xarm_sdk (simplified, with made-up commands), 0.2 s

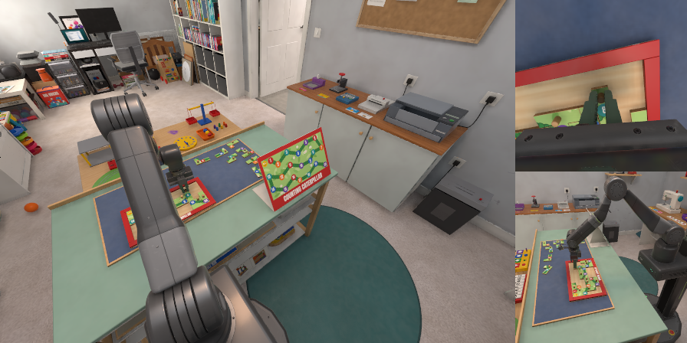R 629 -162 799, 0 0 -100, -16 -99 0, 11. Base. Head -38 44. Camera -102 -51 1538, 57 -44 -69, -61 -79 0
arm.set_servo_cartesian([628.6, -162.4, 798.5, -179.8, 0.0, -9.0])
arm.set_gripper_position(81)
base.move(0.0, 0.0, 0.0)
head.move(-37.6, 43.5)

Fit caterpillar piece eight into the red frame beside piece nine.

arm.set_servo_cartesian([628.5, -162.3, 797.8, -179.7, 0.0, -9.0])
arm.set_gripper_position(197)
base.move(-0.1, -0.1, 0.0)
head.move(-37.5, 43.5)
